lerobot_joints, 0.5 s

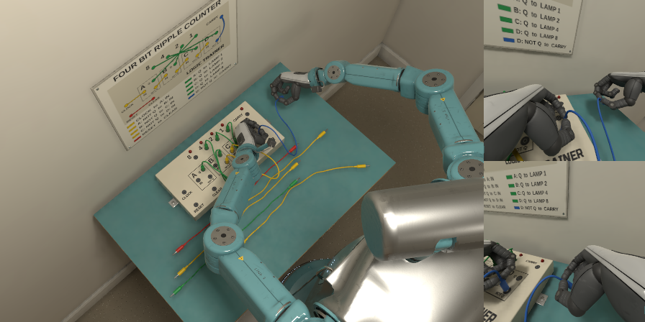R joints 70 46 -89 65 127 -22 -3, 612 -242 78, 0 64 -77, 100 0 -1, 0, tips 17 38 106, 19 53 107, 7 45 63. L joints 75 2 -108 59 22 -16 131, 577 -136 76, -3 -75 -66, -100 0 5, 0, tips 18 -37 105, 20 -54 107, 7 -44 66. Torso joints 339. Base. Camera 151 345 1387, 27 -26 -93, -69 -73 0
{"right_j1.pos": 69.5, "right_j2.pos": 46.3, "right_j3.pos": -89.3, "right_j4.pos": 64.7, "right_j5.pos": 127.3, "right_j6.pos": -22.0, "right_j7.pos": -2.6, "right_grip.pos": 0, "right_thumb_x.pos": 17.0, "right_thumb_y.pos": 38.2, "right_thumb_z.pos": 105.6, "right_index_x.pos": 19.0, "right_index_y.pos": 52.8, "right_index_z.pos": 107.3, "right_middle_x.pos": 6.7, "right_middle_y.pos": 44.6, "right_middle_z.pos": 63.1, "left_j1.pos": 75.4, "left_j2.pos": 2.4, "left_j3.pos": -108.1, "left_j4.pos": 59.2, "left_j5.pos": 22.4, "left_j6.pos": -15.8, "left_j7.pos": 131.0, "left_grip.pos": 0, "left_thumb_x.pos": 18.0, "left_thumb_y.pos": -37.2, "left_thumb_z.pos": 105.4, "left_index_x.pos": 19.7, "left_index_y.pos": -54.5, "left_index_z.pos": 107.5, "left_middle_x.pos": 6.6, "left_middle_y.pos": -44.0, "left_middle_z.pos": 65.7, "t1.pos": 339.3, "forward.pos": 0.0, "left.pos": 0.0, "turn_left.pos": 0.0}

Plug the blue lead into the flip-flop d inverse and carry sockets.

{"right_j1.pos": 69.5, "right_j2.pos": 46.4, "right_j3.pos": -89.3, "right_j4.pos": 64.8, "right_j5.pos": 127.3, "right_j6.pos": -22.0, "right_j7.pos": -2.6, "right_grip.pos": 0, "right_thumb_x.pos": 17.8, "right_thumb_y.pos": 44.0, "right_thumb_z.pos": 102.7, "right_index_x.pos": 20.0, "right_index_y.pos": 47.7, "right_index_z.pos": 104.4, "right_middle_x.pos": 6.7, "right_middle_y.pos": 44.6, "right_middle_z.pos": 63.1, "left_j1.pos": 84.9, "left_j2.pos": -5.4, "left_j3.pos": -116.1, "left_j4.pos": 58.2, "left_j5.pos": 48.4, "left_j6.pos": -31.9, "left_j7.pos": 107.9, "left_grip.pos": 5, "left_thumb_x.pos": 17.7, "left_thumb_y.pos": -33.9, "left_thumb_z.pos": 106.4, "left_index_x.pos": 18.1, "left_index_y.pos": -60.6, "left_index_z.pos": 107.4, "left_middle_x.pos": 6.6, "left_middle_y.pos": -44.0, "left_middle_z.pos": 73.5, "t1.pos": 339.4, "forward.pos": -0.1, "left.pos": 0.0, "turn_left.pos": 0.0}
